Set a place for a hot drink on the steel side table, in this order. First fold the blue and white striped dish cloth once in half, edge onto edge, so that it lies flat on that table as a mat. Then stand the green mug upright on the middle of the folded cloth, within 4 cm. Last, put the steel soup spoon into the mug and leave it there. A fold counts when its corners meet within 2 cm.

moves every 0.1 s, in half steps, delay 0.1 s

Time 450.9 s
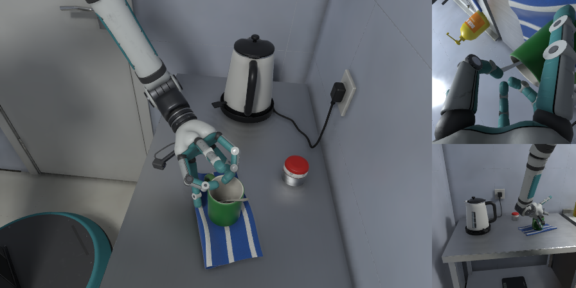C545 R509617342555536425581500559022t500481632i608465634m511515632r488515632l392465633e427503383

R480458524i504499496
R482444525l496498496
R481424523
R481410521
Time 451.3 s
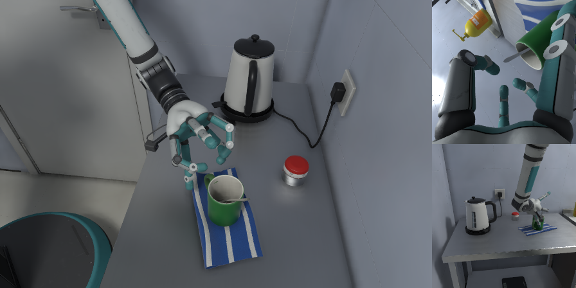C545 R505606348555536425581500559035t500474632i609464633m515521632r485521632l391465633e422491386

R482406519
R485408518l496499496
R487420517
R489438513
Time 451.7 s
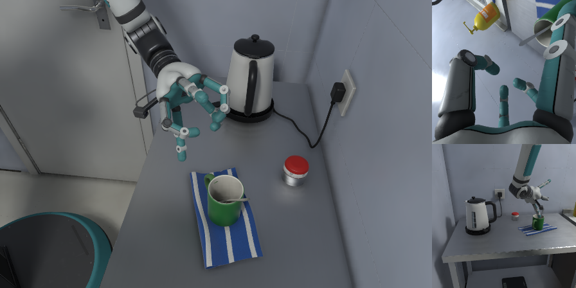C545 R502586352555536425581500559035t500474632i609464633m515521632r485521632l390464632e413476387

R493466506
R497488501
hold
hold
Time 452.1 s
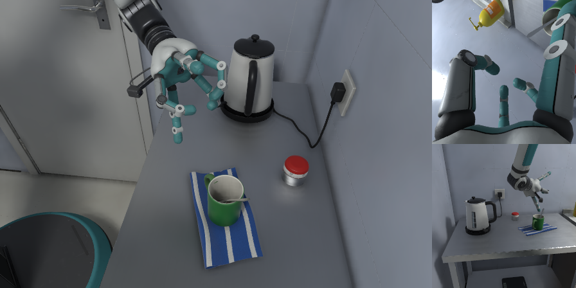C545 R501580354555536425581500559035t500474632i609464633m515521632r485521632l390464632e411473387

hold
hold
hold
hold
